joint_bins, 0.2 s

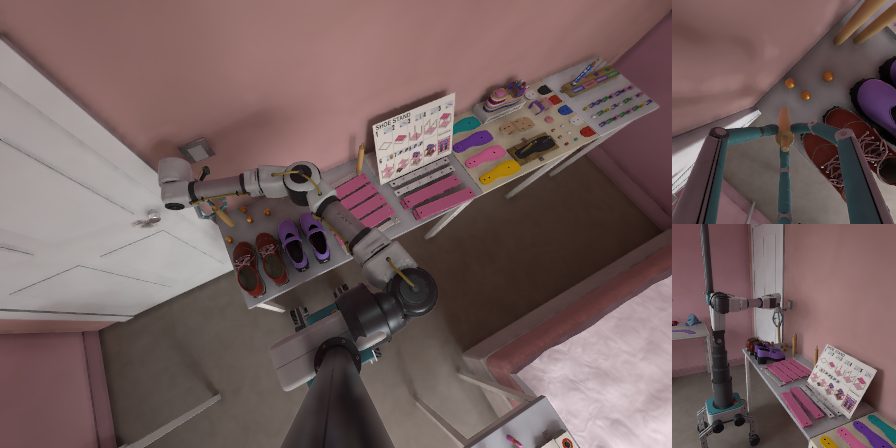R joints 87 -10 -91 64 83 -86 -123, 621 205 210, 8 0 -100, -95 -29 -7, 20, tips 0 -15 198, 15 9 199, -14 9 199. Torso joints 408. Base. Camera 39 -24 1147, 32 -16 -93, -44 -90 0

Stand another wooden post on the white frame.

134 157 129 170 134 126 131 30 128 128 128 127 129 127 128 128 128 126 128 128 128
